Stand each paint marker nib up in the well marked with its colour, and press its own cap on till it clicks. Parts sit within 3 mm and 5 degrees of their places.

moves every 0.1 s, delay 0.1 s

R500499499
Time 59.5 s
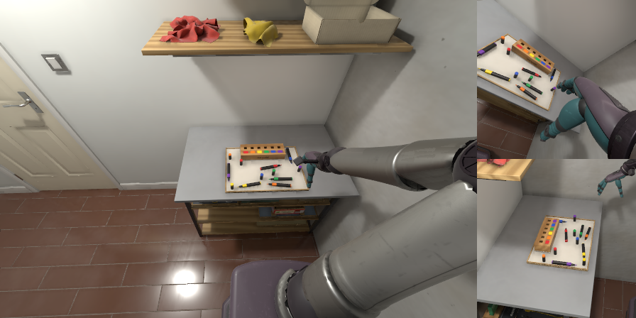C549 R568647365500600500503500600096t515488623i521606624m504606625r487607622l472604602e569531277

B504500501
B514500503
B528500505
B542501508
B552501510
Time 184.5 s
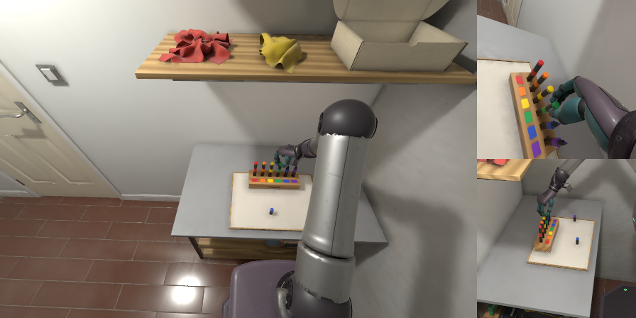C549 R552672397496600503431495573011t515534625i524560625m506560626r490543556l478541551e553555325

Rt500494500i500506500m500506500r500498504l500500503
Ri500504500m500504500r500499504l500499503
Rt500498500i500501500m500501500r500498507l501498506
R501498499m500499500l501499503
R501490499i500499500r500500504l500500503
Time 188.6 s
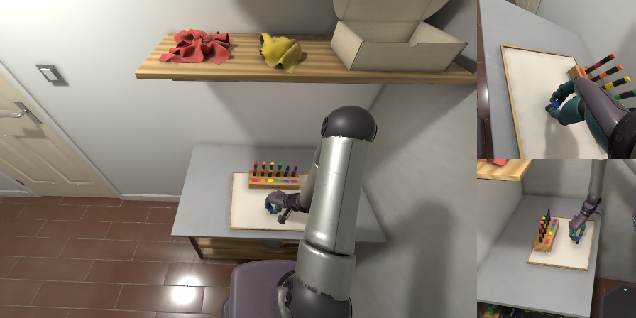C549 R540699351500600500431500572008t515537624i524560625m506560625r490540563l479540557e558560328

R513457525t501512496r500500497l501501498
R520453540r500500497l500500498e495471472
R525453550e489478480
R528455555r500501497l500500498
R528456557
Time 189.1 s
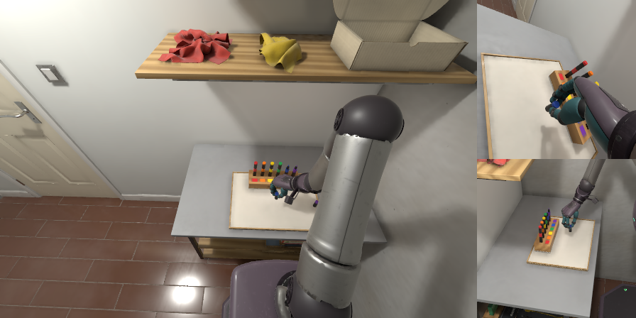C549 R546681365500600500431500572008t516536624i524559625m506560625r490540559l479540554e557548318

R528459557
R528462555r499501499l500501499
R525469549
R520478540
R513491526r500502499l500501499
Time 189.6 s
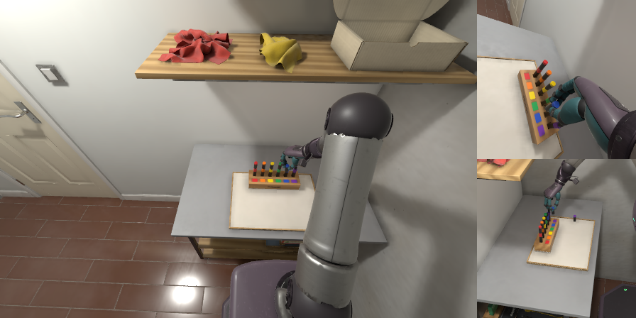C549 R558664390500600500431500572008t516536624i524559625m506560625r490541557l478541552e552548319

R507502513
R503505505
hold
hold
hold
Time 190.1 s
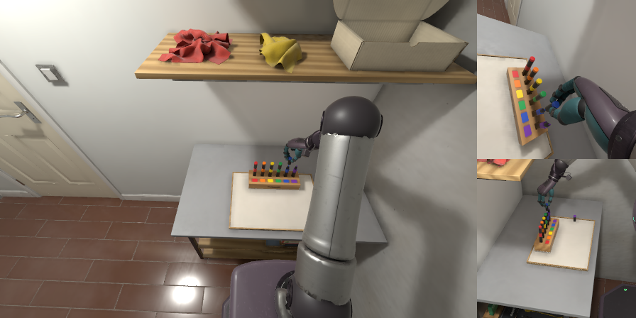C549 R561663397500600500431500572008t516536624i524559625m506560625r490543556l478542551e553552322

R501501497503500503500t501515495i498492497m500492497
R502502496505500506500t501516494i498491496m500491496
R503504496505500506500
R502505497t501517494
R500509498i498492497
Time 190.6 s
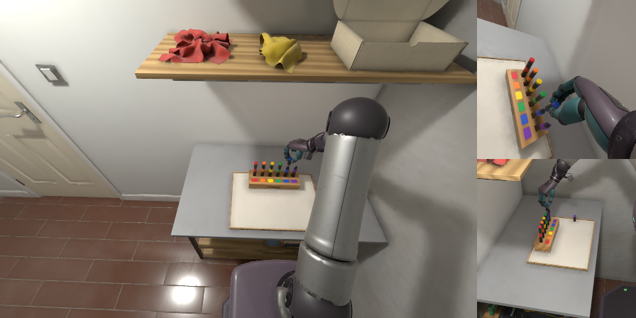C549 R562663397495600504431493572008t515536624i524559625m506559625r490543556l478542551e556552322

R500512499
R500514499
R500514499
R500513499
R500512499
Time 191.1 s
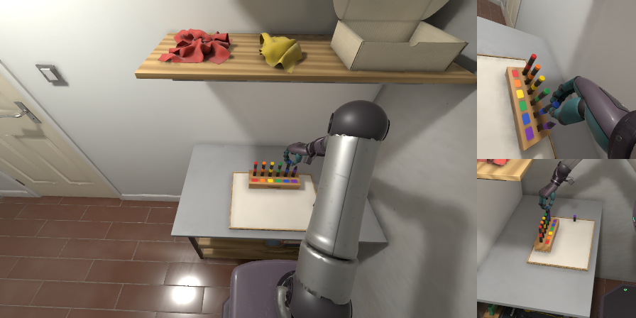C549 R562669397494600505431492572008t515536624i524559625m507559625r490543556l478542551e558555324

R500510499e506507504
R500508499e506506503
R500507499
R500506499
R500506498
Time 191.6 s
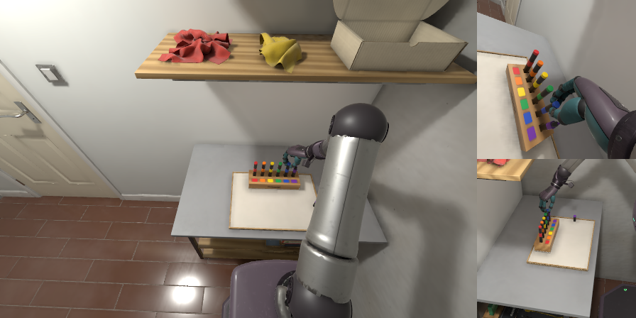C549 R562673397494600505431492572008t515536624i524559625m506559625r490543556l478542551e560557326

R500505498
R500501498
R500497498
R500494498
R500493498
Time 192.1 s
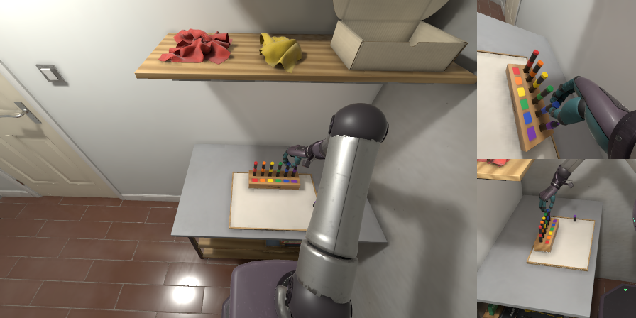C549 R562672397494600505431492572008t515536624i524559625m507559625r490543556l478542551e560557326

R501493499
hold
R500498499
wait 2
R500499499
R500500499
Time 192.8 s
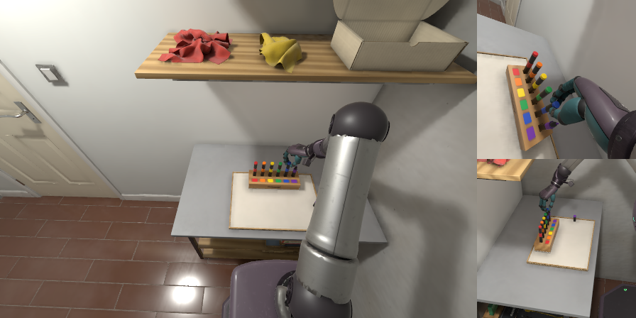C549 R562671397494600505431492572008t515536624i524559625m507559625r490543556l478542551e559556325

R500503499
R500507499
hold
Rt501513495i499494498m499493497
Rt500504499i500498500m500498499
Rt500499500i500501500m500501500
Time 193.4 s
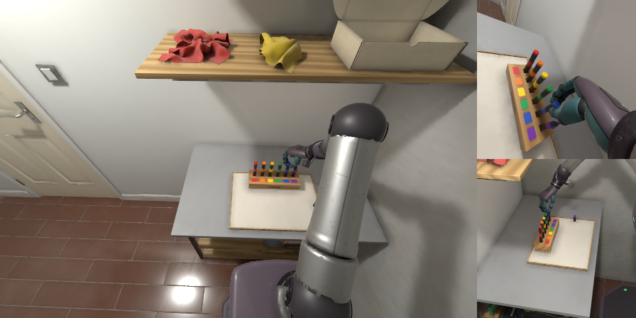C549 R562673397494600505431492572008t515536624i524559625m506559625r490543556l478542551e560557325

Rt500497500i500503500m501503500
Rt500496500i500504500m500504500
hold
Rt500497500r500500501l500500501
Rt500497500m500501500r500498504l501498503
R500498499r500499503l501497504
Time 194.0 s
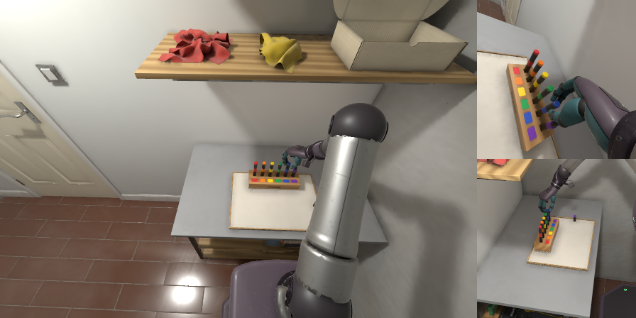C549 R562673397494600505431492572018t515531624i524563625m506564625r490543557l478542551e560557325

R501490499i500501500r500498506l500499503
R503480496r500500504l500500502
R512470486500502500500r500500504l500500502
R523468473499504499500t500496500i500504500m500504500r500500502
R537480459498507499500r500500502l500500502
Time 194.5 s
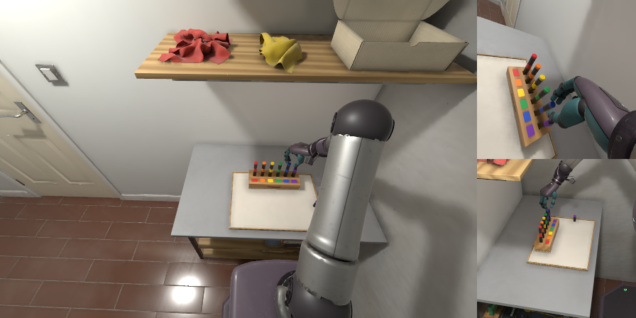C549 R564666394494600505432492573021t515529624i524565625m506565625r490541563l478540556e559553322

R545497449498509498500r500500502
R548515446498511498500l500500502e522493484
R547527447498511497500r500499501e526501490
R543538451497511498500l501500501e530510498
R537545457497510498500
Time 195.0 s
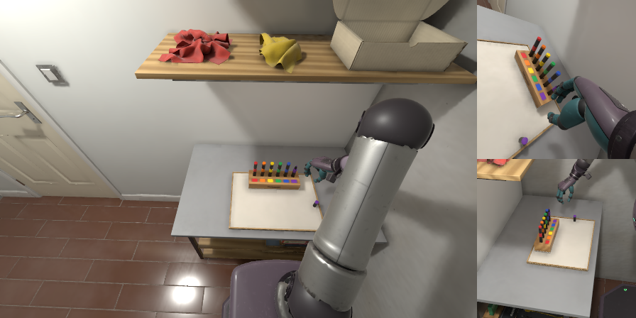C549 R584669372498600503444496583028t515525624i524568625m506568625r490540566l478540559e565547314

R527546468498508498500l501499501
R518542479499506498500
R509532489499503499500
R503522495
R501511498
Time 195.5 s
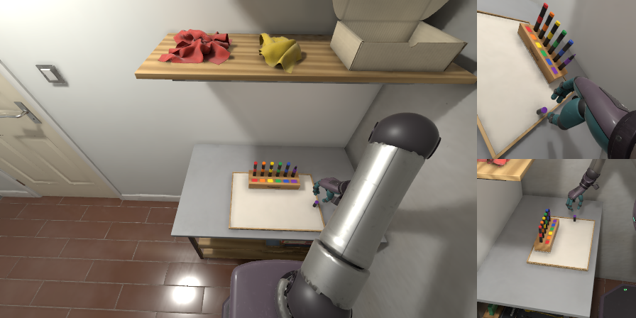C549 R594687361500600500452500588028t515525624i524568625m506568625r490540566l479539560e577556317

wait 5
R499499499
hold
hold
R499509499
R498519500
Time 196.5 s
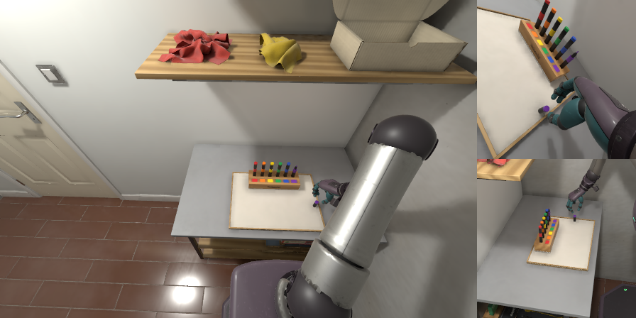C549 R594689361500600500452500588028t515525624i524568625m506568625r490540566l479539560e578558318

R499525500
R499523500
R499518499
R499512499t500504500i500497500m500496500
R500507499i499498500m500498500l500500499
